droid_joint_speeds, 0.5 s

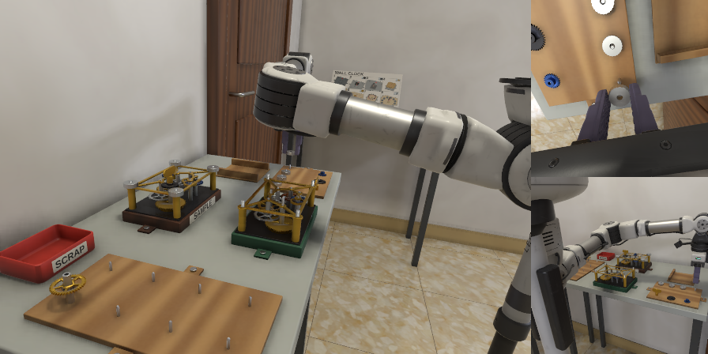R joints -2 98 83 88 82 97 0, 649 -379 65, 1 0 -100, 100 4 1, 24. Torso joints 524. Base. Camera 470 513 294, 25 -91 -33, -96 -29 6

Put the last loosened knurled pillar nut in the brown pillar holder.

[-0.01, -0.08, 0.08, 0.04, 0.07, -0.08, -0.01, 0.82, 0.000, 0.000, 0.000, 0.000]
